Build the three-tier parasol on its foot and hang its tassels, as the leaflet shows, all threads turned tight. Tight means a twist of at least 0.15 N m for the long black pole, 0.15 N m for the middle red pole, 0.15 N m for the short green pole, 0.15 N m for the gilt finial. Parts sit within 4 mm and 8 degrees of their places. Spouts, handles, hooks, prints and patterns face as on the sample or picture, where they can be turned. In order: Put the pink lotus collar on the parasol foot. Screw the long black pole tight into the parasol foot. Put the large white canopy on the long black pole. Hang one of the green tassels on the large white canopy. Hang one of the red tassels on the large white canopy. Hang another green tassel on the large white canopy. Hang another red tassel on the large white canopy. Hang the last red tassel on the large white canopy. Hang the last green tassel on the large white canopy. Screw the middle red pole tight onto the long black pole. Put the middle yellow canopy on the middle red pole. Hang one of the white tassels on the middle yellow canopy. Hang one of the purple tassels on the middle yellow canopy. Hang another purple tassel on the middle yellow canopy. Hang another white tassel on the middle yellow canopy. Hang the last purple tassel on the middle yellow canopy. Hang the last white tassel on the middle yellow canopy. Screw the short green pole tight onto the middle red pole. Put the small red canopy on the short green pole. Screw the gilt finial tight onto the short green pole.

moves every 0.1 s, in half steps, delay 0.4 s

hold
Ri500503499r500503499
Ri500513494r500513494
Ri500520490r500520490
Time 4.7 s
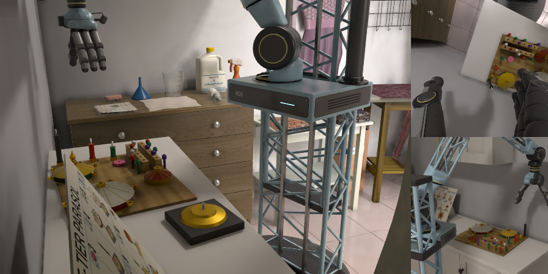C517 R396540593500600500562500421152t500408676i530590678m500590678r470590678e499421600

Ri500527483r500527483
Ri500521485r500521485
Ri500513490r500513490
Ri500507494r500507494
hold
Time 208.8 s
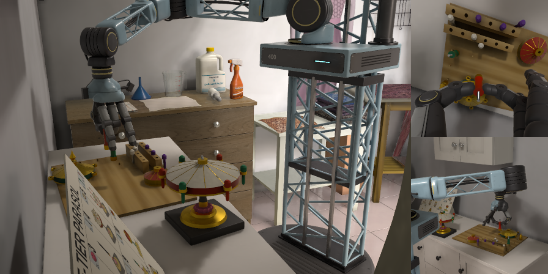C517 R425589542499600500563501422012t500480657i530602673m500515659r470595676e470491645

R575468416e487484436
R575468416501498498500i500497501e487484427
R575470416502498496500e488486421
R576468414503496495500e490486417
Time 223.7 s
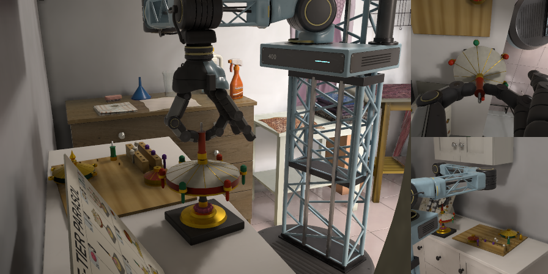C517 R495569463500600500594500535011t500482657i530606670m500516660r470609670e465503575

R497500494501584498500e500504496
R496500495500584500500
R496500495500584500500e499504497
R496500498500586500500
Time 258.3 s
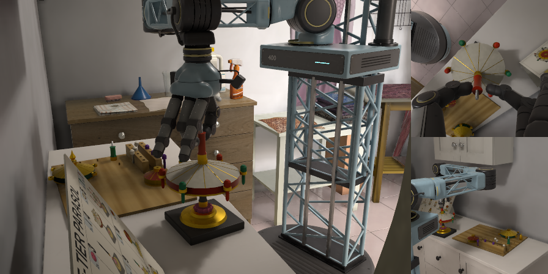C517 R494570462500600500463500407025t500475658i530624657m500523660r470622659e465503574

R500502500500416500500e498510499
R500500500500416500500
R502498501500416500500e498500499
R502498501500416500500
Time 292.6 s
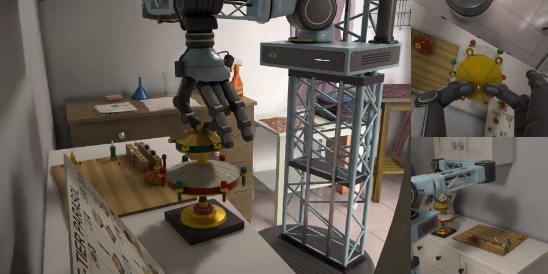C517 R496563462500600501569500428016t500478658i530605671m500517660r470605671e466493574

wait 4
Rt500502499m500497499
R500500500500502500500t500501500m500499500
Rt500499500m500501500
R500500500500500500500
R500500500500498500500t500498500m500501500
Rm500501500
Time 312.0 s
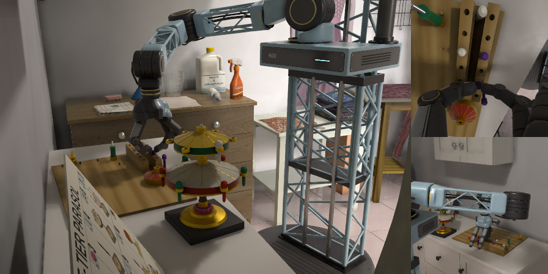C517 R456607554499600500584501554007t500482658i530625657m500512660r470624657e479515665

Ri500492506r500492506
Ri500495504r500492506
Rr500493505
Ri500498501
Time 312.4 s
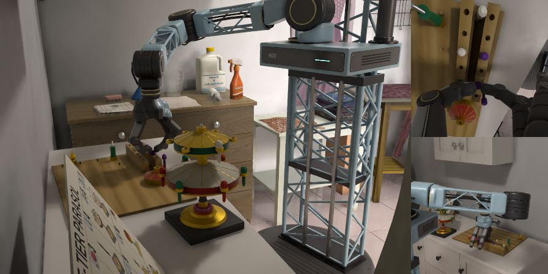C517 R456607554499600500584500554007t500482658i530619662m500512660r470618662e479515665

R500500500i500499500r500498501
R500498500
R500490500i500496502r500498501
R500480500i500494504r500497501
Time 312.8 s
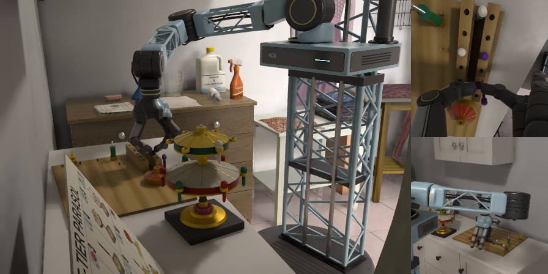C517 R456607554499600500584500554007t500482658i530614666m500512660r470609669e479515665

R500466500e499480502
R500452500e500474504
R505436487e496472495
R514426462e483466473
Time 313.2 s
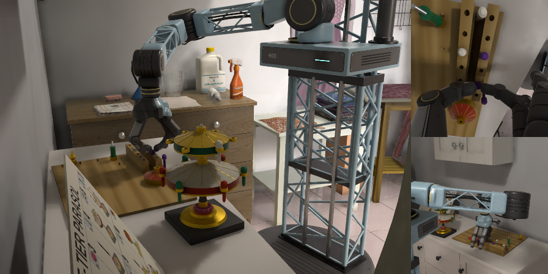C517 R456606554499600500584500554007t500482658i530610668m500512660r470607670e479515665

R525428434e470462450
R534438413
R537442406e461474417
R539444403e461482413
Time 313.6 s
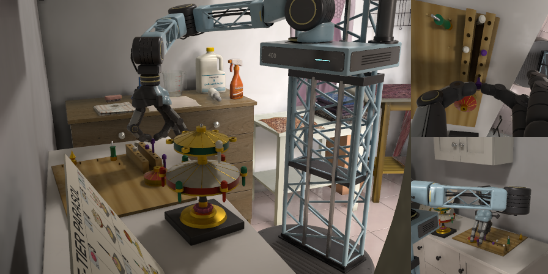C517 R457595553499600500584501554007t500482658i530606671m500512660r470605671e479510665

R539446403
R538444402e469474406
R539446403e474474406
R539446403e477478403
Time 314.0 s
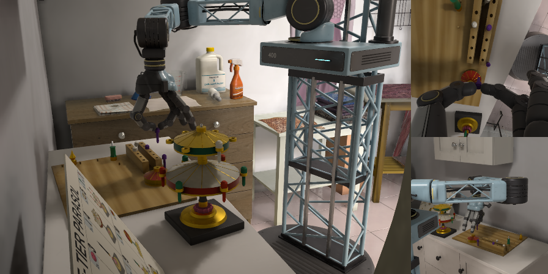C517 R464581533499600500584501554007t500482658i530606671m500512660r470605671e470502648

R539446403e482470404
R537446402e487470399
R537446404e491470399
R538444405e496472400
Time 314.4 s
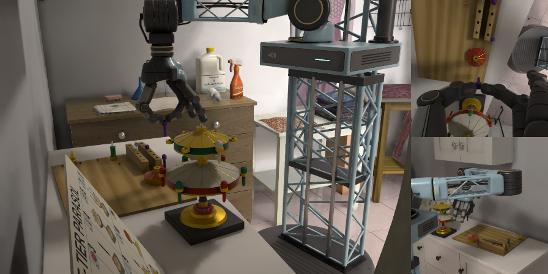C517 R471571516499600500584500554007t500482658i530606671m500512660r470605671e466498633

R538448405e500472400
R538454409e504472404
R529472427e505484423
R518502455e503506454
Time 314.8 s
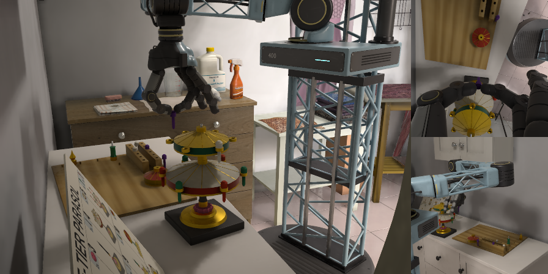C517 R480559493499600500584500554007t500482658i530606671m500512660r470605671e463490607

R507518483e500512484
R502514496
hold
hold
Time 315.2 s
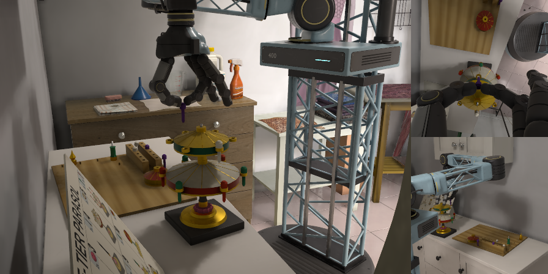C517 R485553479499600501584500554007t500482658i530606671m500512660r470605671e463486593

hold
hold
hold
hold
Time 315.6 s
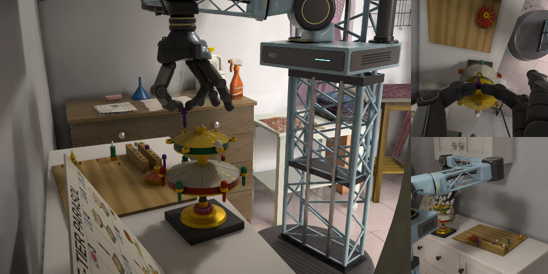C517 R486555478499600500584501554007t500482658i530606671m500512660r470605671e463488591

R501506503
R501514503
R501520503
R501524503
R501530503e498522499
R500532500
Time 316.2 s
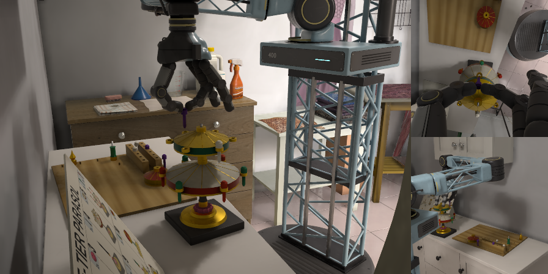C517 R486556478499600500584501554007t500482658i530606671m500512660r470605671e463488591

R498530499
R500524500
R502516501
hold
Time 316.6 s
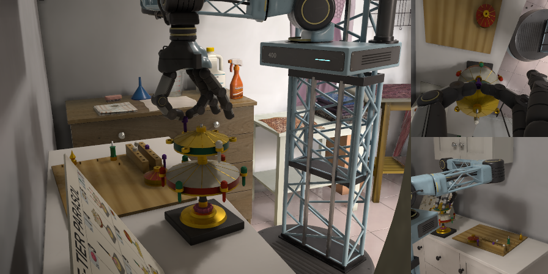C517 R486561479499600500584501554007t500482658i530606671m500512660r470605671e463490592

hold
hold
R500498500500502500500t500501499m500498499
Rt500499500m500499500
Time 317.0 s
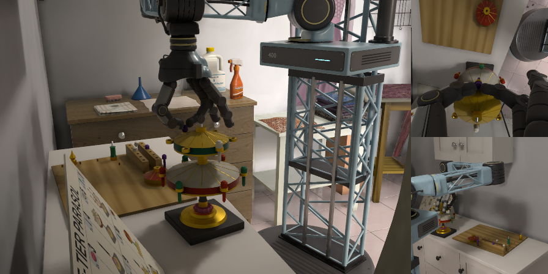C517 R486566478499600500584501554007t500482658i530606671m500512660r470605671e463493592

Rm500501500
Rt500499500
Rt500498500i500504497m500504500r500505497
Rt500495500i500511492m500507500r500511493
Rt500494500i500514490m500509500r500512492
Rt500496500i500512491r500511492
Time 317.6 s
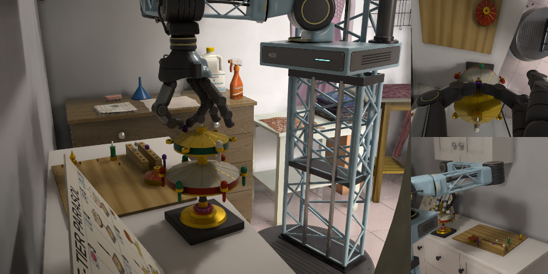C517 R486565478499600500585501553008t500481658i530606671m500512660r470605671e463493591

Ri500508494r500509494
Ri500505496r500507495
R500496500r500504497
R500488500
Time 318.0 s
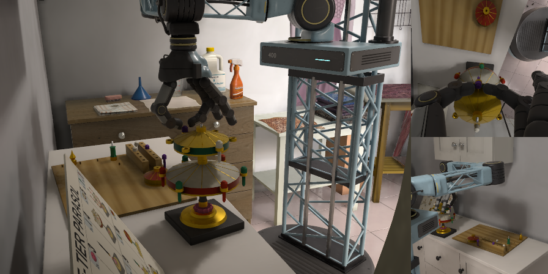C517 R486565478499600500585501553018t500478658i530616664m500519660r470614665e463493592

R496478511500508500500e500492513
R489472533500524500500e499486536
R482488558500540500500e497496560
R475520575500552500500e497506576
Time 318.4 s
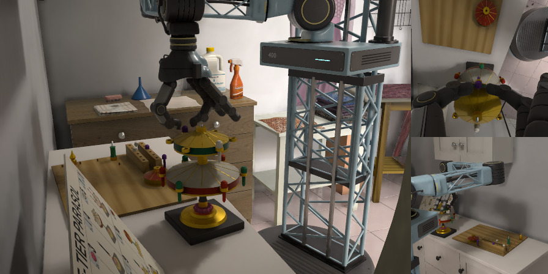C517 R486565478499600500585501553023t500476658i530625657m500522660r470624658e463493592

R473548583501556498500e499518586
R473558588501560498500e502522588
R474558589501562498500e505526591
R474558590500562500500e508530589
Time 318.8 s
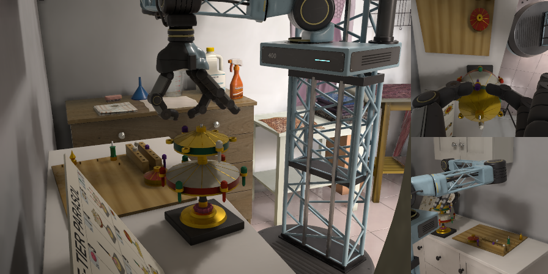C517 R484561484499600500592501540024t500475658i530624657m500522660r470624657e463491598

R472558589500560500500e513530589
R473558588500560500500e516530588
R473556588501562498500e519530586
R473554588501562498500
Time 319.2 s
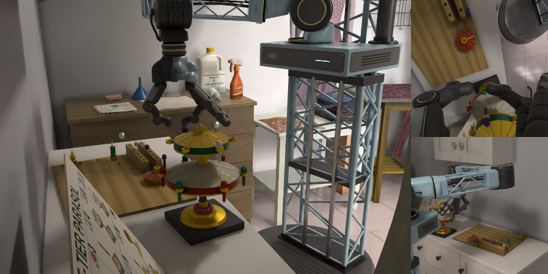C517 R478573504500600500600500494024t500475658i530624657m500522660r470624657e463497620

R473560588501562498500
R471556587500560500500e530536583
R475554584500556500500e533542582
R475554580500548500500e532536570
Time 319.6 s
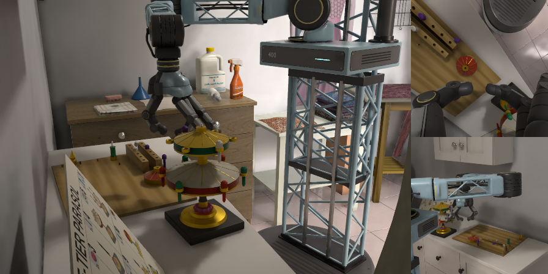C517 R472585522500600500588500452024t500475658i530624657m500522660r470624657e467503638

R481548560502538501500e525530550
R491540534502526501500
R498528512502516501500
R498514504
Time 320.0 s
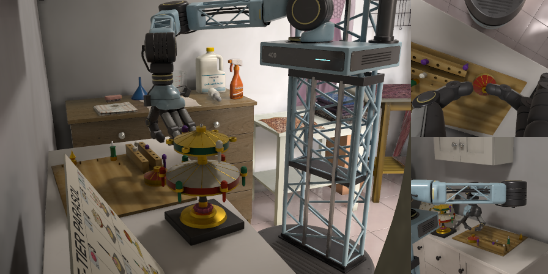C517 R467595537500600500564500423024t500475658i530624657m500522660r470624657e472508651

hold
hold
hold
hold
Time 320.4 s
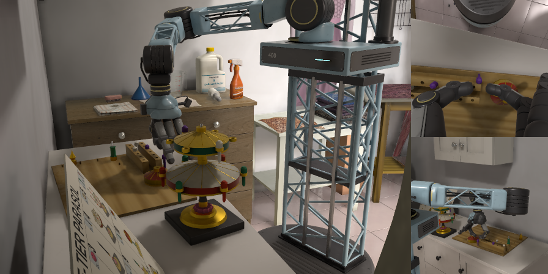C517 R465604546500600501546501411024t500475658i530624657m500522660r470624657e476513658

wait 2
R501502498500506500500
R503504499498510499500
R503514499498512499500
R504522500500510500500e502518501
R503528499e500520496
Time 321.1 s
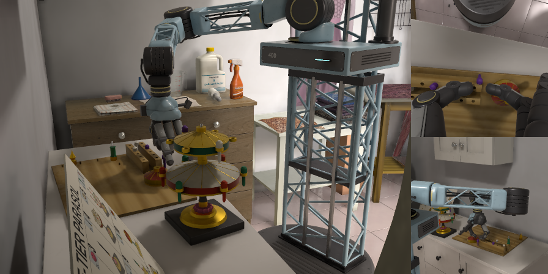C517 R465604546500600501546501411024t500475658i530624657m500522660r470624657e476513658

R503528499500502500500e502522496
R500518500500502500500
hold
hold
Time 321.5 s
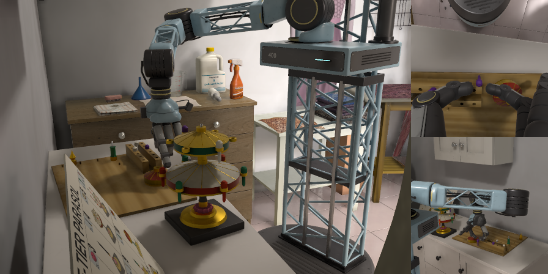C517 R465607546500600500540500408024t500475658i530624657m500522660r470624657e476515658

Rt500502500m500499500
Rt500505500m500495500
Rt500505500
Rt500504500m500495500
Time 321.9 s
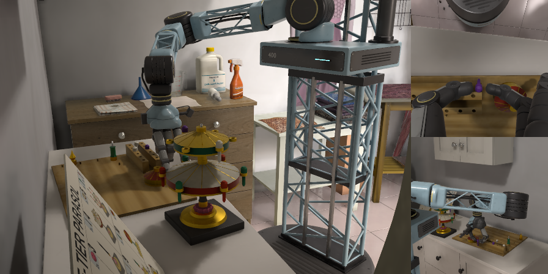C517 R465611546500600501538500408024t500475658i530624657m500522660r470624657e476518658

Rt500503500m500495500
Rt500503500m500495500
Rt500499500m500499500
Rt500500498i500499501m500498498r500499501
Rt500501498i500495504m500497498r500495504
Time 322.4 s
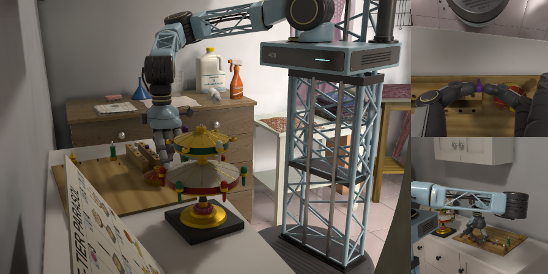C517 R465611546500600501538500408014t500480658i530624657m500518660r470624657e476518658

Rt500503498i500493506m500496498r500493506
Rt500503499i500493505r500493505
Ri500493505m500497499r500493506
Rt500502500i500493505r500493505
Ri500492505r500494504
